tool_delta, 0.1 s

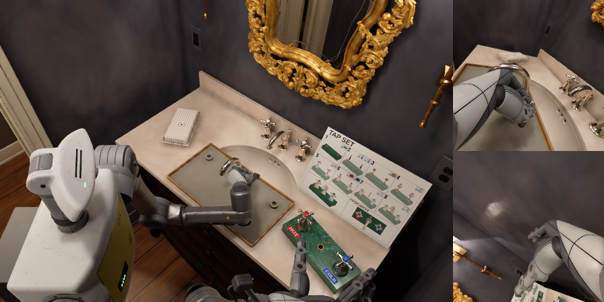R 182 600 288, 50 13 85, 86 3 -51, 104, tips 9 -10 133, 25 112 135, 7 113 135, -11 113 131. L 85 1193 956, 54 61 57, 73 0 -69, 2, tips 16 -38 134, 17 -64 135, 7 -48 69, -11 -45 61. Base. Camera 1288, 0 74 67, 100 1 0

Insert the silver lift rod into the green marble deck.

R500500500500500500500 L508500494500500500498t501491498i501509497m500499499r500499499
